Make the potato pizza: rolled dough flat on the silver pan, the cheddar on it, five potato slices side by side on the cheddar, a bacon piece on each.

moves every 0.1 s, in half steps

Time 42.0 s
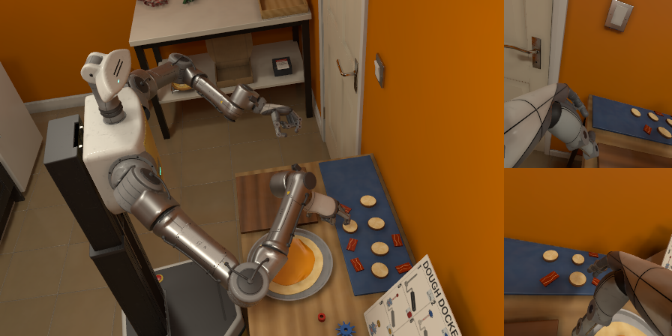C543 R530804509508597524594501466104t509490633i525612635m507612635r489543571e469763424 L507792601532565431409500458017t516473623i518426624m507453580r489457571e398758680

R510500501494492500500t501505501i500497501m500495501
R524502502486480503500t501508501i500493501m500491501
R540506505476470504500t502511500i500491500m500489500
R551510508472464504500t502510500i500490500m500489500
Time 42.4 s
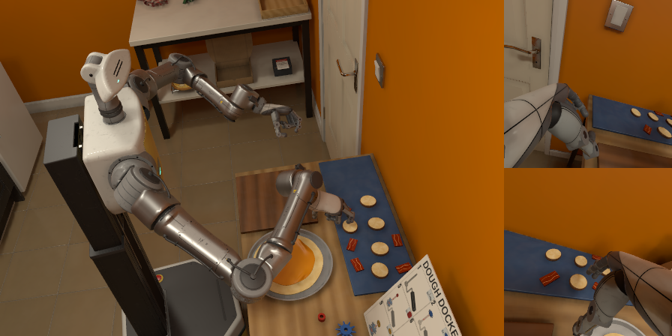C543 R535805510504599516597500477089t510499634i525605636m507604636r489543571e472759426 L507792601532565431409500458017t516473623i518426624m507453580r489457571e398758680

R557524508474466504500t502510500i501491500m500489500
R557536506480472501500t501505500i501490500m500495500
R546542503486482501500t501505500i500492499m500495499
R534538502492490499500t501504500i500498500m500496500
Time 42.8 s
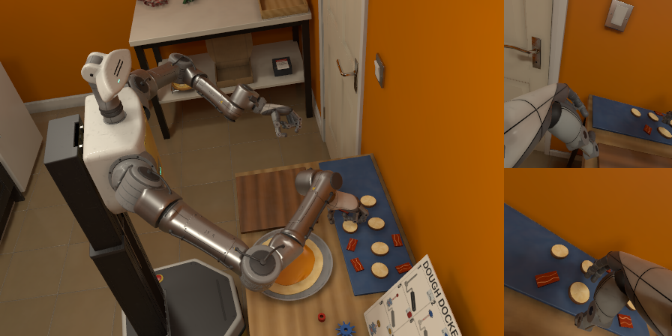C543 R546812511499600501600501497069t512508634i526592635m507594635r489543571e478757433 L507792601532565431409500458017t516473623i518426624m507453580r489457571e398758680

R518522501498496498500t500501500i499500500m500499500
Rt500507500i500497500m500497500r500500499
R498498498t500501500i500499500m500499500r500501500
Rt500503500i500499500m500498500r500501500
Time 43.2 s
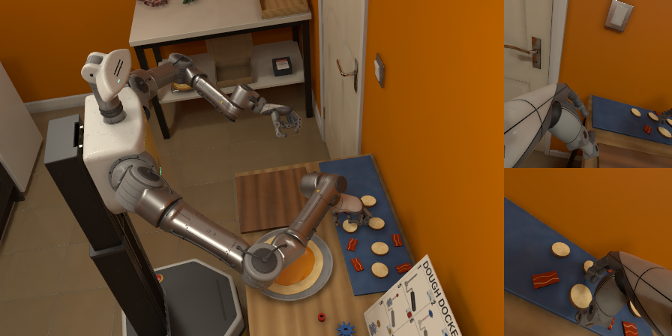C543 R548815511500600500600500499061t512513634i526590635m507590635r489543571e478758435 L507792601532564431409500458017t516473623i518426624m507453580r489457571e397758680

R500500498t500498500m500501500r500500501
R500514500e496516506
R500526500500498500500
R500520500
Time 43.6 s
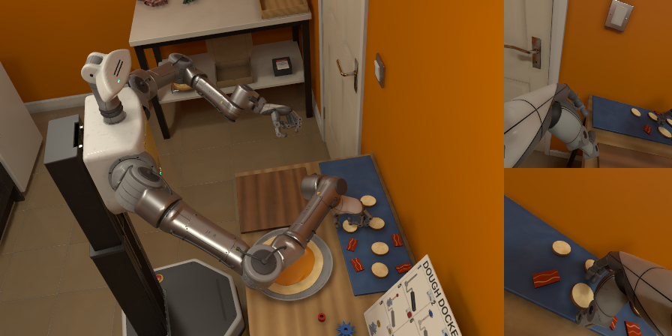C543 R549818511500600500600500500063t512512634i525591636m507591635r489543572e478760435 L507792601532564431409500458017t516473623i518426624m507453580r489457571e398758680

R498506498
hold
Rt500502500i500499500m500498500
Rt501505500i500495500m500495500
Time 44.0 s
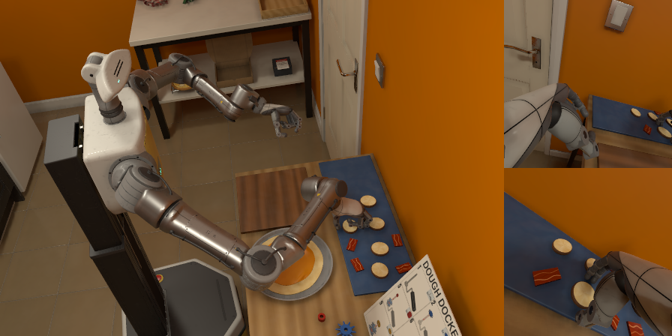C543 R549818511500600500600500500063t512512634i525590636m507591635r489543572e477761435 L507792601532564431409500458017t516473623i518426624m507453580r489457571e398758680

Rt501509500i500492500m500492500
Rt502510500i500490500m500490500
Rt501505500i500497500m500493500
Rt500501500i500499500m500499500r500500499
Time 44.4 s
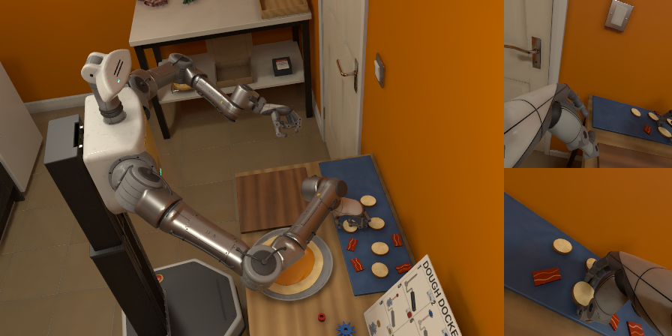C543 R549818511500600500600500500046t513520634i525582636m507581636r489543572e477761435 L507792601532565431409500458017t516473623i518426624m507453580r489457571e398758680

Rt500502500i500499500r500500497
R486500497m500499500
R474500494
R477498494t500499500i500501500m500501500
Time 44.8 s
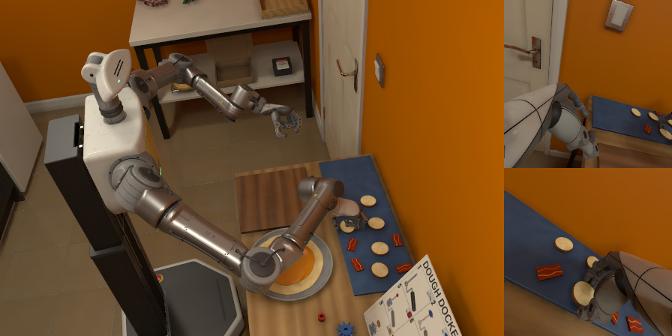C543 R546819510500600500600500500046t513520634i525582636m507582636r489543569e477761434 L507792601532564431409500458017t516473623i518426624m507453580r489457571e398758680

Rt499495500i500505500m500505500r500500502
Rt499492500i500507500m500508500
R498500500i500506500r500500502
hold
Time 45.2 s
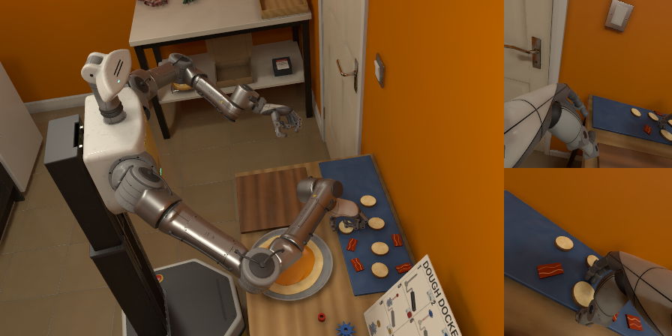C543 R545819510500600500600500500061t512512634i526589636m507590636r489543571e476761433 L507792601532565431409500458017t516473623i518426624m507453580r489457571e398758680

hold
hold
hold
R498502498501500492500
R496504500501500486500
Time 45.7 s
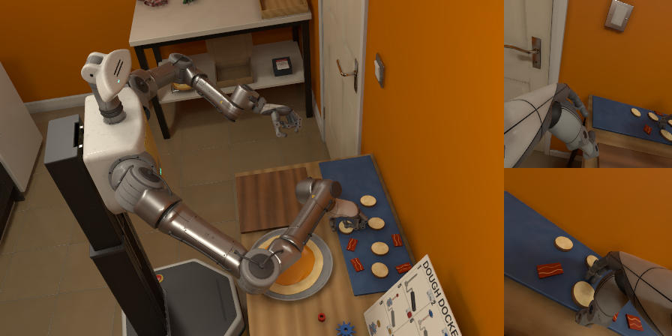C543 R545819510503600500600497500062t512512634i526590636m507590636r489543571e476761432 L507792601532564431409500458017t516473623i518426624m507453580r489457571e398758680

R494504500501500488500
Rt501503500i500499500m500498500
R494500498500500498500t501507500i500495500m500494500
R492500499t502510500i500492500m500491500
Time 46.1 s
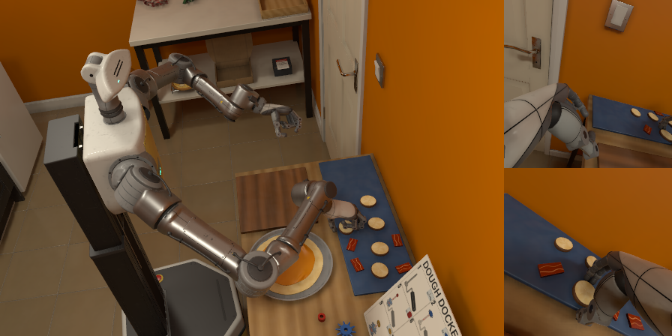C543 R545820510508600500600492500055t513516634i526586636m507587636r489543571e475762431 L507792601532565431409500458017t516473623i518426624m507453580r489457571e398758680

R492500499t501506500i500490500m500489500
R494500500t500498500i500489500m500489500
R496500500i500494500m500494500
Ri500494500m500494500
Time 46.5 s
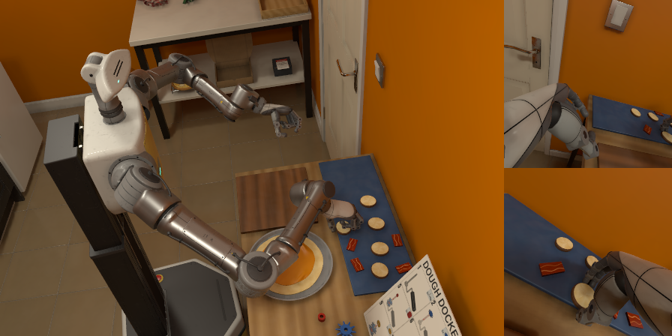C543 R544819510508600500600492500047t513514634i526577636m507578636r489543571e474762431 L507792601532564431409500458017t516473623i518426624m507453580r489457571e398758680

Rt501505499i500498499m500499499r500500499
Rr500500498
Rt501506500i500498499m500499499
Rr500500498
R496496498
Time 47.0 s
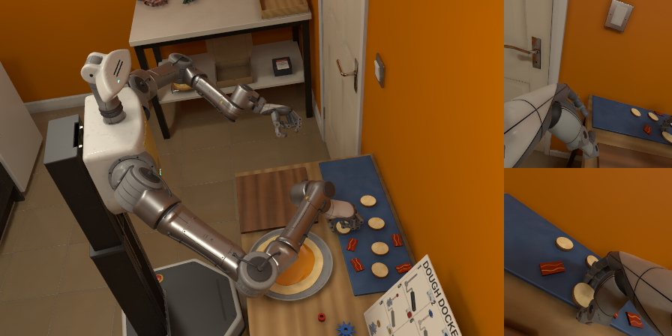C543 R544819510508600500600492500046t513515634i526577635m507578635r489543569e474762431 L507792601532564431409500458017t516473623i518426624m507453580r489457571e398758680

R494478496
R487458493
R462458479500498502500
R433474463e470488450
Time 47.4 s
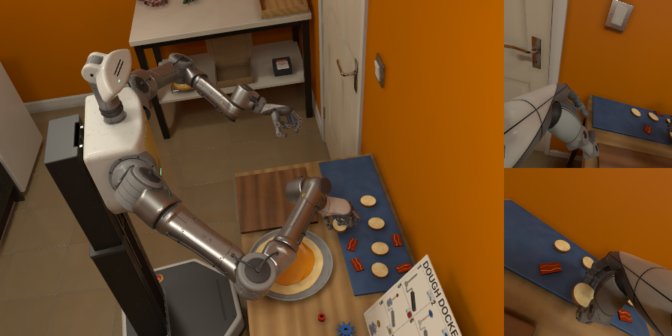C543 R539813507507600500600493501046t513516634i526577635m507578635r489543568e474759428 L507792601532564431409500458017t516473623i518426624m507453580r489457571e398758680

R412488448500496504500
R404494445500496504500
R402496445498496504500
R402498445498496506500
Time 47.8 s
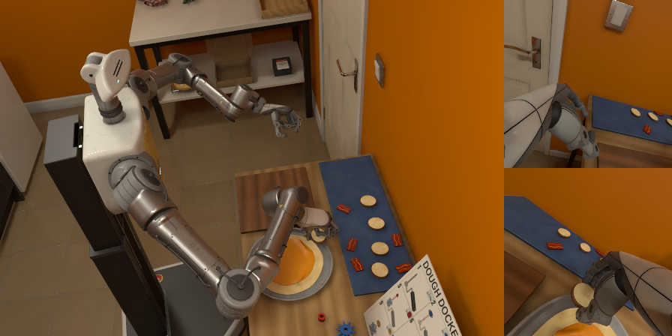C543 R520812497506600500600494503046t513516634i526577635m507578635r489543568e464755414 L507792601532564431409500458017t516473623i518426624m507453580r489457571e397758680

R402498445
R400498445500496506500
R400498445500496506500e440462442
R402496445498496506500e438460444
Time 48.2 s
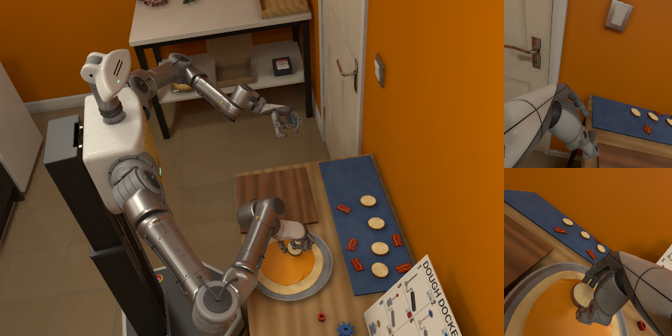C543 R500811485503600501600497506046t513516634i526577635m507578635r489543568e452747401 L507792601532564431409500458017t516473623i518426624m507453580r489457571e398758680

R404498445498496504500e438452450
R410500450500496504500
R429512463
R454524475500498504500
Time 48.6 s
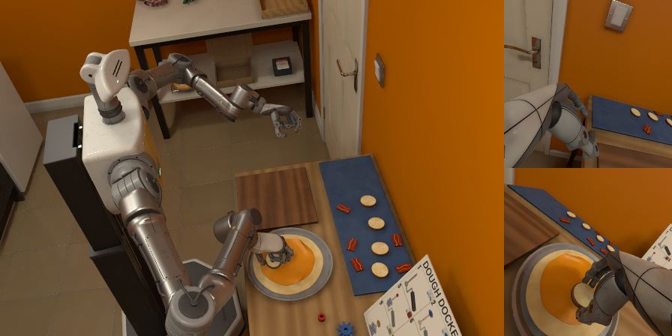C543 R484813477501600501600499508045t513516634i526577635m507578635r489543568e440738392 L507792601532564431409500458017t516473623i518426624m507453580r489457571e398758680

R477534488
R492534495498500502500
R496522500
hold
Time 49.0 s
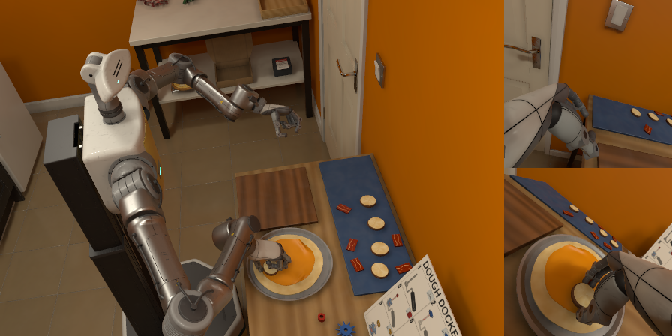C543 R482819475500600500600500509045t513516634i526577635m507578635r489543568e438740391 L507792601532565431409500458017t516473623i518426624m507453580r489457571e398758680

hold
R498498500
hold
Rt500503500i499501500m500501500
Rt500500499i499507500m500507500r500500502
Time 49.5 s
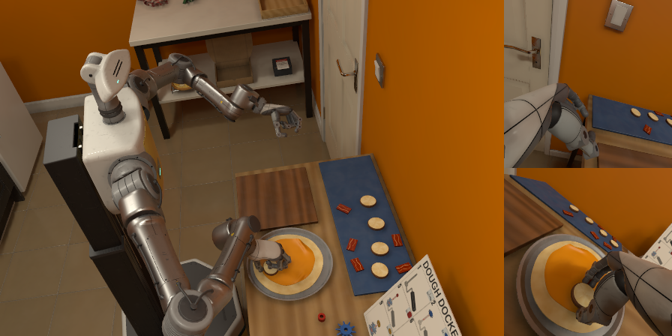C543 R482819475500600500600500508046t513516634i526577635m507578635r489543568e438741391 L507792601532565431409500458017t516473623i518426624m507453580r489457571e398758680

Rt500498500i500511500m500510500r500500503
Rt500497500i500510500m500509500
Ri500505500m500504500
hold
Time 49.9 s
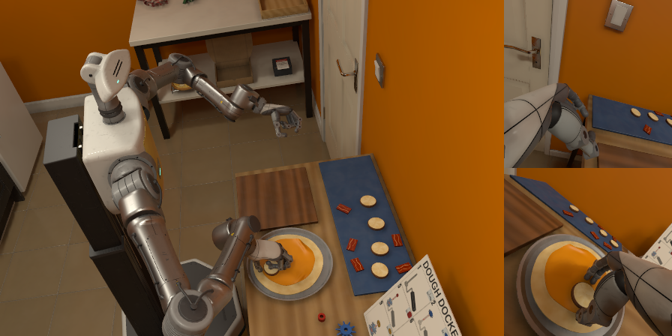C543 R482819475500600500600500508059t512513634i526589635m507589635r489543571e438741391 L507792601532565431409500458017t516473623i518426624m507453580r489457571e398758680

hold
R498494500
R500474500
R508454503t500499500i500501500m500501500
R543456519t500498500i500502500m500502500
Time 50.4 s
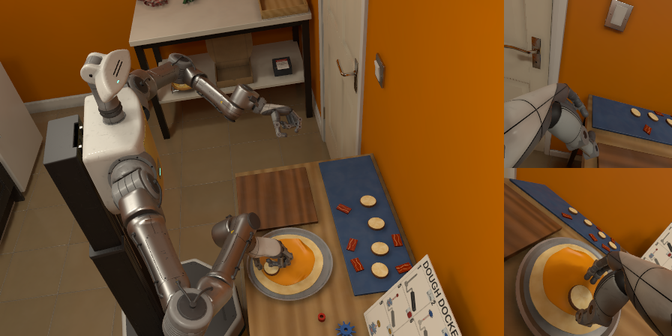C543 R483815475500600500600500509059t512513634i526589635m507588635r489543571e439737391 L507792601532565431409500458017t516473623i518426624m507453580r489457571e398758680

R581470534500502500500
R610486546
R622494550500504500500
R624496551
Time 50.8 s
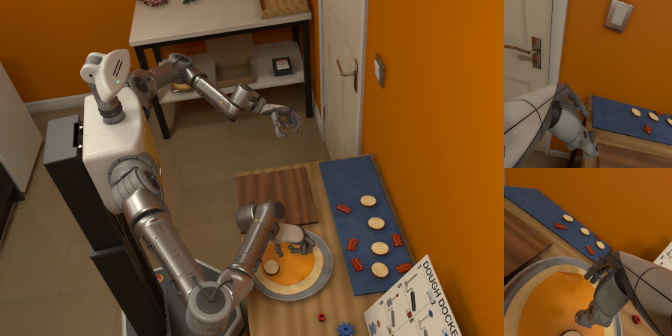C543 R503810484499600500600501507063t512511634i526591635m507590635r489543571e451744399 L507792601532565431409500458017t516473623i518426624m507453580r489457571e398758680

R624494553500504498500
R624494551
R624494551502504496500
R626494551
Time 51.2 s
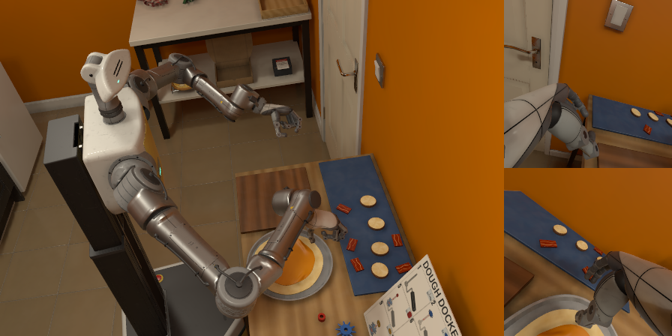C543 R529810495499600500600501505063t512511634i526591635m507590635r489543571e466751414 L507792601532565431409500458017t516473623i518426624m507453580r489457571e398758680

R624496551500504496500
R624496551e561518592
R618498548500504496500e555516594
R601508541
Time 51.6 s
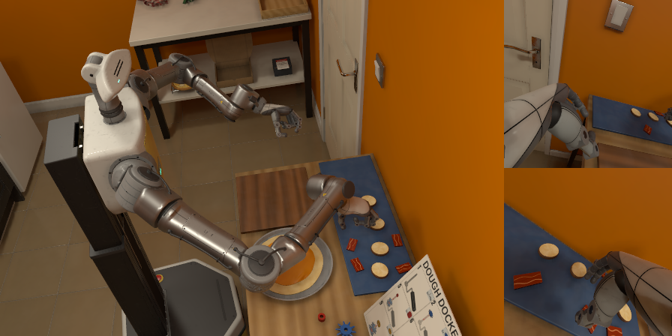C543 R555809505499600500600501503063t512511634i526591635m507590635r489543571e479754432 L507792601532565431409500458017t516473623i518426624m507453580r489457571e398758680

R582516532
R564524524500502496500
R545526517
R525518508
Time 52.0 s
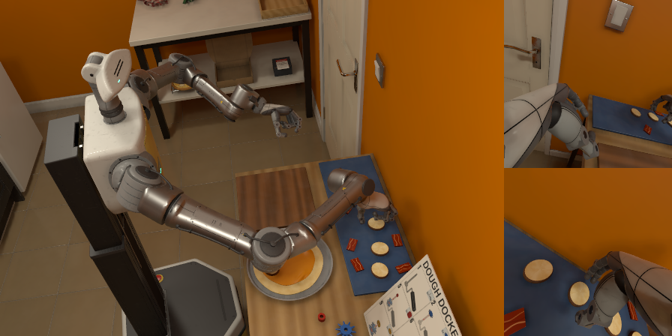C543 R569814511499600500600501502063t512511634i526591635m507590635r489543571e485755445 L507792601532565431409500458017t516473623i518426624m507453580r489457571e397758680

hold
hold
hold
hold
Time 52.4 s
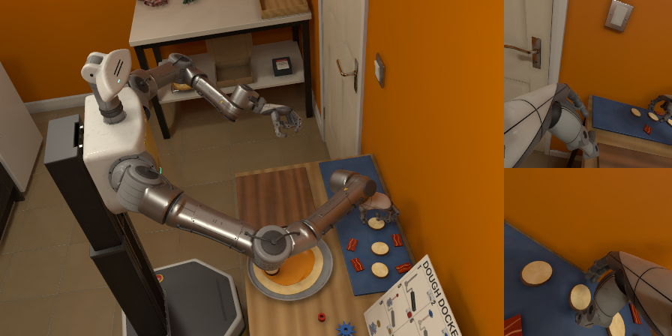C543 R570815512500600500600500501063t512511634i526591635m507590635r489543571e485755446 L507792601532564431409500458017t516473623i518426624m507453580r489457571e397758680

hold
R500498498
R500498498
hold
hold
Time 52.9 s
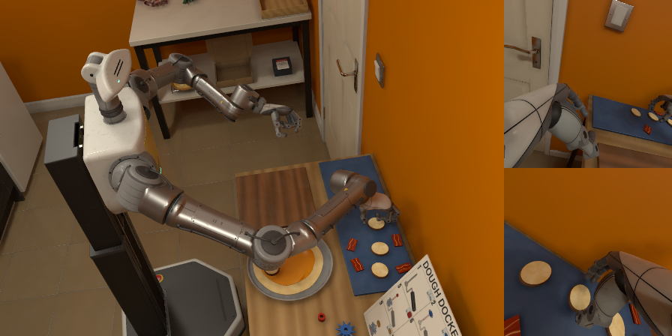C543 R571815511500600500600500501063t512511634i526591635m507590635r489543571e485755446 L507792601532564431409500458017t516473623i518426624m507453580r489457571e397758680

R496514500500502500500
R496526500t500502500i500498500m500498500
R496522500502502500500t501505500i500495500m500495500
Rt501509500i500492500m500492500
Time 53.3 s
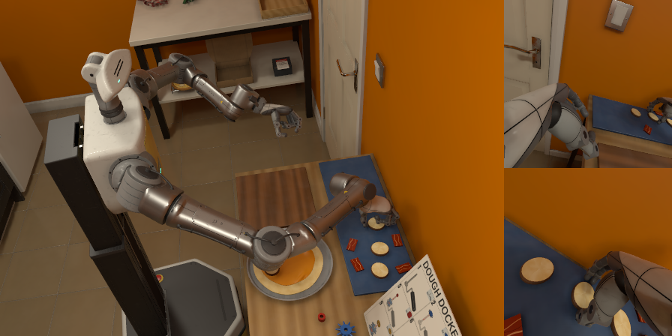C543 R571819512500600501600500500056t513515634i526587636m507587635r489543571e485757447 L507792601532565431409500458017t516473623i518426624m507453580r489457571e397758680

Rt502510500i500490500m500490500
Rt501509500i500495500m500495500
Rt501504500i500495500m500494500
Rt500499500i500494500m499494500
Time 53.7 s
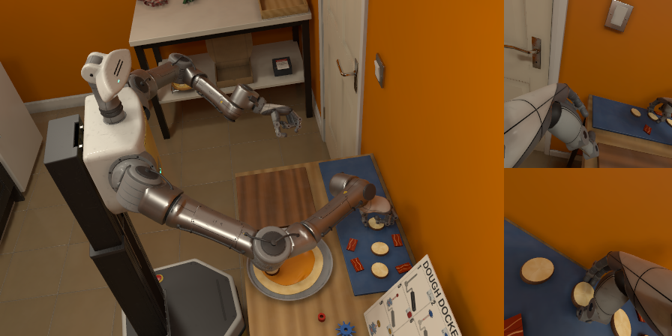C543 R571818512500600501600500500048t513518635i526582636m507582636r489543571e485757447 L507792601532564431409500458017t516473623i518426624m507453580r489457571e397758680

Rt500501499i500497499m499497499
R494500498t501506499r500500499
R474500496m500499499r500500498
R451498491
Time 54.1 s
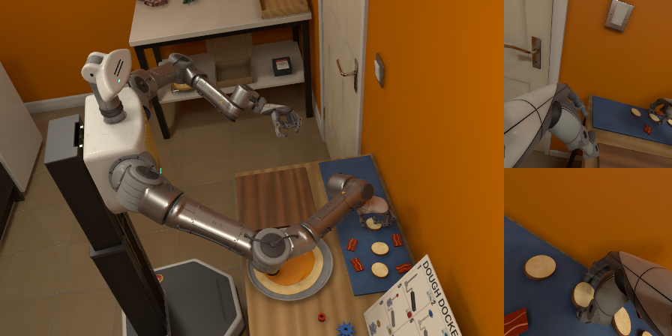C543 R567819511500600501600500500048t513517634i526581635m507582636r489544570e484757446 L507792601532564431409500458017t516473623i518426624m507453580r489457571e397758680

R439498488r500500498e479512463
R435500487e478516465
R435500489
R435500491
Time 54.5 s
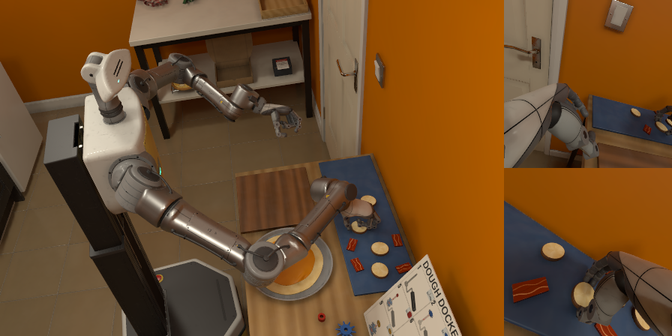C543 R555818509501600501600499500048t513517634i526581635m507582636r489543568e479759437 L507792601532564431409500458017t516473623i518426624m507453580r489457571e397758680

R437500490
R443498492
R464500495t500502500i499500500m500500499
Rt500498500i500505500m500505500r500500502
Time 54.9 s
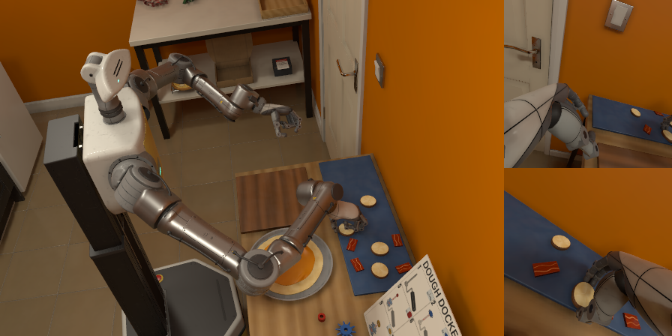C543 R545819508501600501600499500049t513517634i526582635m507583635r489543568e475759431 L507792601532564431409500458017t516473623i518426624m507453580r489457571e397758680

R498500498t499495500i500508500m500508500r500500503
Rt499495500i500507500m500507500
Rm500504500
hold
hold
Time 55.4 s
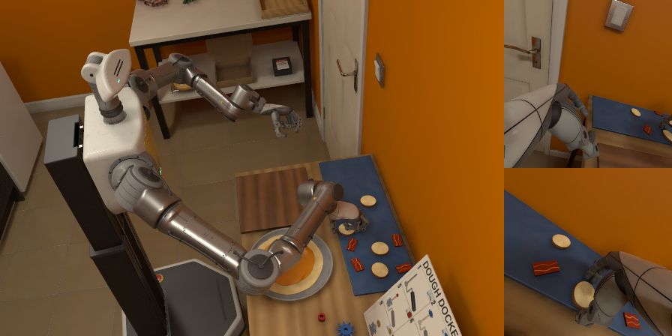C543 R545819508500600501600500500062t512512634i526590635m507590635r489543571e475759431 L507792601532564431409500458017t516473623i518426624m507453580r489457571e398758680

hold
R496502500500500494500
R494504500499500488500
R494504500499500488500
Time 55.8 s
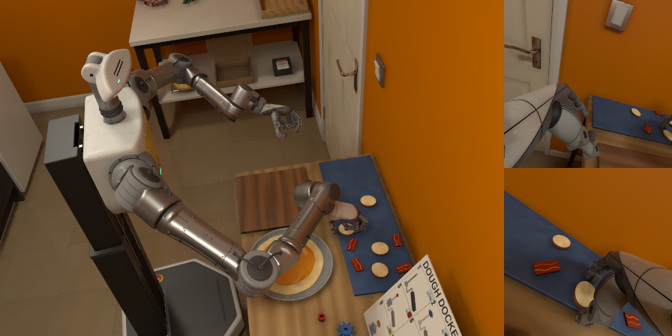C543 R545819508505600500600495500062t512512634i526590635m507590635r489543571e475760430 L507792601532564431409500458017t516473623i518426624m507453580r489457571e398758680

R496502498t500503500i500498500m500498500
R494500498t501506500i500494500m500495500
R492500499500500498500t501509500i500491500m500491500
R492500501t502510500i500490500m500489500
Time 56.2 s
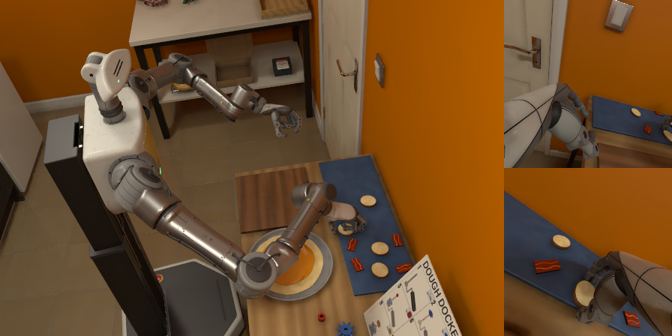C543 R545820508508600500600492500051t513517634i526584635m507585635r489543571e474761430 L507792601532565431409500458017t516473623i518426624m507453580r489457571e398758680

R494500500t500499500i500489500m500489500
Rt500502500i500499500m500499500
Rt500505499i499500499m500499499r500500498
hold
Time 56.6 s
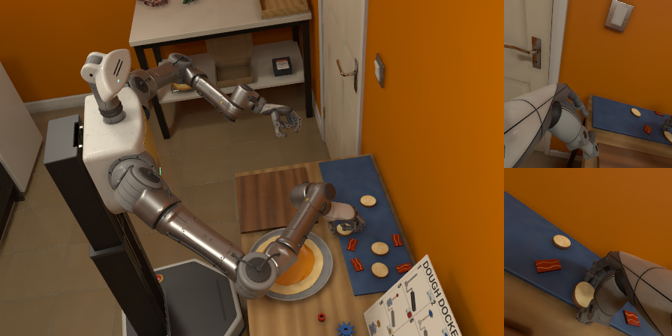C543 R544820508508600500600492500050t513516634i526582635m507582635r489544570e474761429 L507792601532564431409500458017t516473623i518426624m507453580r489457571e398758680

Ri500499500r500500498
Rr500500498
hold
R496496498
R494478498
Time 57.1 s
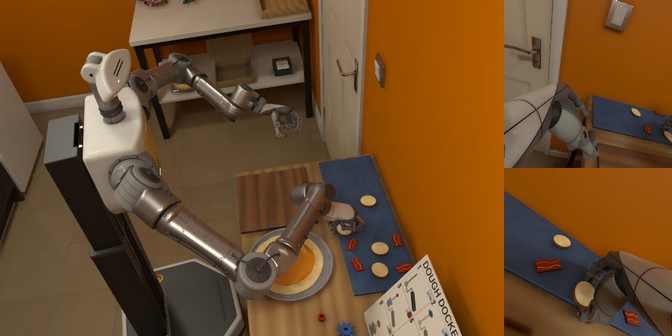C543 R544819508508600500600492500050t513517634i526583635m507583635r489544568e474761429 L507792601532565431409500458017t516473623i518426624m507453580r489457571e398758680

R486458495
R461458487502502502500
R430472477500504504500e480492465
R408486470500506506500
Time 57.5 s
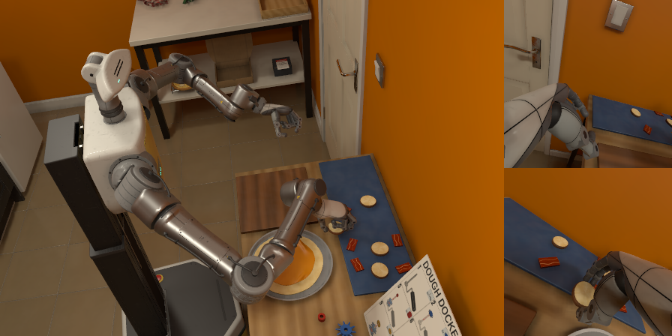C543 R534812505507600500600493498050t513517634i526583635m507583635r489544568e472757424 L507792601532564431409500458017t516473623i518426624m507453580r489457571e397758680

R399492467500506506500
R397494467500506506500
R395496467500506506500
R398496469499506508500
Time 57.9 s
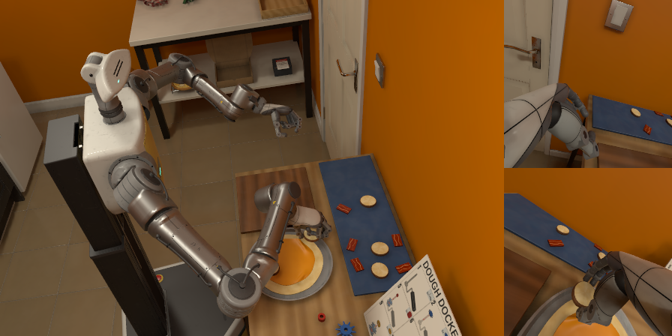C543 R513811498504600501600496494050t513517634i526583635m507583635r489544568e465756415 L507792601532564431409500458017t516473623i518426624m507453580r489457571e398758680

R406500471499506508500e470500470
R430510477
R455524485500502504500
R475534492
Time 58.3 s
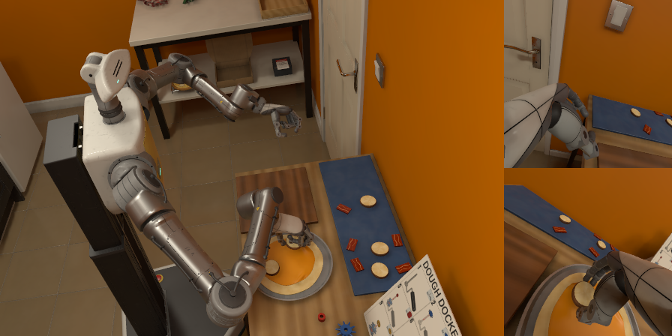C543 R501814494501600501600500491050t513517634i526583635m507583635r489544568e459756409 L507792601532564431409500458017t516473623i518426624m507453580r489457571e398758680

R490534499
R496522500
hold
hold
hold
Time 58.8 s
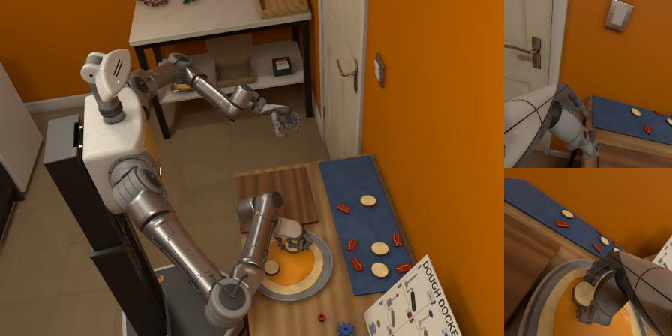C543 R500818494500600501600500491050t513517634i526583635m507583635r489544568e457758409 L507792601532565431409500458017t516473623i518426624m507453580r489457571e398758680

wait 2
Rt500502500i499500500m500501500r500500501
Rt500499500i500503500m500504500r500500502
Rt499497500i500505500m500505500r500500503
Rt499496500i500505500m500504500r500500503
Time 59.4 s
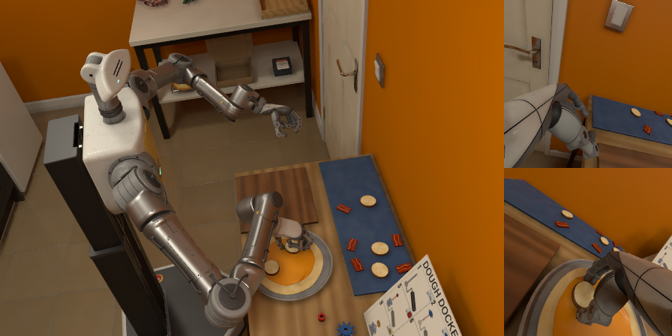C543 R500818494500600501600500491056t513515634i526586636m507587635r489543570e457758409 L507792601532565431409500458017t516473623i518426624m507453580r489457571e398758680

hold
Rt500499500
hold
R498496498
R500474498
R510452495t500499500i500501500m500502500
